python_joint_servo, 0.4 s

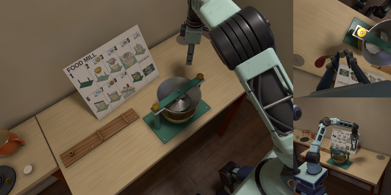R joints -12 44 -49 82 34 68 -79, 566 -179 215, 2 0 -100, -61 79 -1, 23. Torso joints 374. Base. Camera 164 343 850, 48 -31 -82, -64 -76 -8
arm.servo_j([-0.206, 0.764, -0.851, 1.439, 0.599, 1.191, -1.374])
arm.gripper.move(0.023)
torso.move(0.374)
base.move(0.000, 0.000, 0.000)

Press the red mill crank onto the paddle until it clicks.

arm.servo_j([-0.558, 0.625, -1.037, 1.709, 0.589, 1.143, -0.903])
arm.gripper.move(0.000)
